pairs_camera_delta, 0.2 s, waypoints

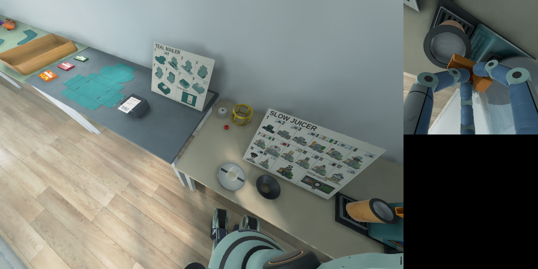R 702 263 433, 12 59 80, 87 32 -37, 15, tips 0 -10 144, 18 2 143, -18 2 143. Base. Camera 1462, 0 -53 -85

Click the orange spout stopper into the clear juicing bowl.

position x=-2 y=-1 z=+0 grip=+31 thumb thumb_x=+0 thumb_y=-19 thumb_z=+2 index index_x=+10 index_y=+15 index_z=+4 middle middle_x=-10 middle_y=+16 middle_z=+4 | base forward=+0 left=+0 turn_left=+0.0
